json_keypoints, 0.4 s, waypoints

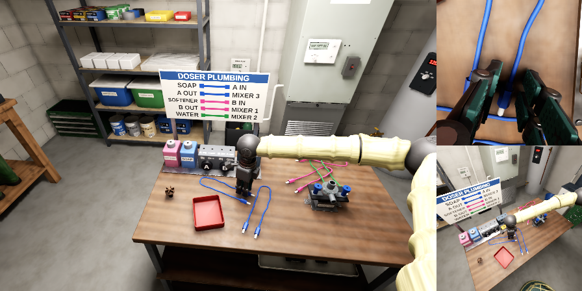R 686 -222 29, 0 0 -100, 77 -63 0, 29. Camera 135 -16 732, 76 -13 -63, -17 -98 0
{"arm": {"points": [685.8, -222.7, 149.1, 666.7, -206.8, 29.2, 704.4, -237.8, 29.0]}}

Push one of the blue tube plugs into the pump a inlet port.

{"arm": {"points": [682.6, -228.3, 136.2, 663.6, -212.6, 16.2, 701.4, -243.6, 16.1]}}
